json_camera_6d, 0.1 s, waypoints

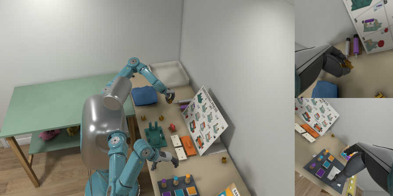R 84 349 1291, 3 76 65, 98 -16 14, 96, tips 15 -12 123, 21 106 124, 4 106 125. L 173 20 1968, 3 76 65, -73 47 -50, 17, tips 15 -31 124, 23 -62 125, 6 -63 125. Base. Camera 1423, -3 -76 -65
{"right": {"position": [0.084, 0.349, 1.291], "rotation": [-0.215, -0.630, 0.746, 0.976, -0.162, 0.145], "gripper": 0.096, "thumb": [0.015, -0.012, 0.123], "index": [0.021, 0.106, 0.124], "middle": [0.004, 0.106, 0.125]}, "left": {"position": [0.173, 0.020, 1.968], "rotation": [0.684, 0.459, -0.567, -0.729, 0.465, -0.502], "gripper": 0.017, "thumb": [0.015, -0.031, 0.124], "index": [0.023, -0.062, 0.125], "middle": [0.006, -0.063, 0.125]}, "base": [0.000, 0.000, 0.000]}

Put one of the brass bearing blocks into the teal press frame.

{"right": {"position": [0.084, 0.349, 1.291], "rotation": [-0.215, -0.630, 0.746, 0.976, -0.162, 0.144], "gripper": 0.096, "thumb": [0.015, -0.012, 0.123], "index": [0.021, 0.106, 0.124], "middle": [0.004, 0.106, 0.125]}, "left": {"position": [0.169, 0.028, 1.955], "rotation": [0.611, 0.501, -0.613, -0.791, 0.420, -0.446], "gripper": 0.002, "thumb": [0.015, -0.037, 0.122], "index": [0.023, -0.060, 0.124], "middle": [0.006, -0.059, 0.124]}, "base": [0.000, 0.000, 0.000]}
